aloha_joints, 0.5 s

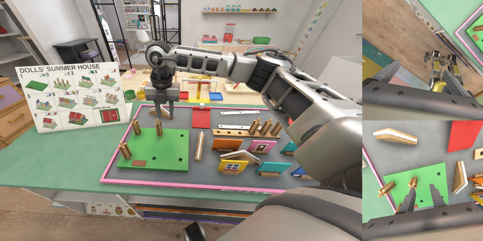R joints 91 34 -84 92 -89 96 -93, 476 -136 147, 0 0 -100, -47 -88 -1, 36. L joints 21 114 17 126 -48 104 -139, 243 323 318, 0 0 -100, 0 -100 0, 110. Torso joints 364. Base. Head -25 42. Camera 116 -35 444, 67 -32 -67, -42 -91 0
[0.358, 1.993, 0.290, 2.200, -0.833, 1.815, -2.431, 1.00, 1.588, 0.588, -1.472, 1.606, -1.554, 1.672, -1.630, 0.33, 0.364, 0.000, 0.000, 0.000, -0.437, 0.732]

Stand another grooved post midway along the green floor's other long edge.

[0.357, 1.995, 0.292, 2.199, -0.832, 1.815, -2.432, 1.00, 1.593, 0.981, -1.467, 1.864, -1.521, 1.681, -1.763, 0.33, 0.364, 0.000, 0.000, 0.000, -0.437, 0.732]
